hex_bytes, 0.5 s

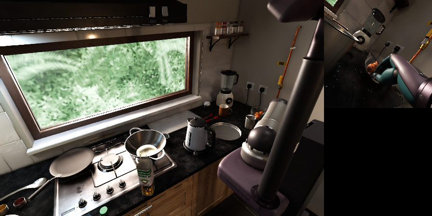R 829 749 1160, -5 75 66, -6 -66 75, 0, tips 19 41 123, 20 56 124, 5 50 124, -12 49 120, -27 59 109. Base. Camera 790, -2 46 89, 100 5 0

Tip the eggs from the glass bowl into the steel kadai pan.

82394C67F800800800FFF7F27FF800800800800800809814800800800800800800800800800
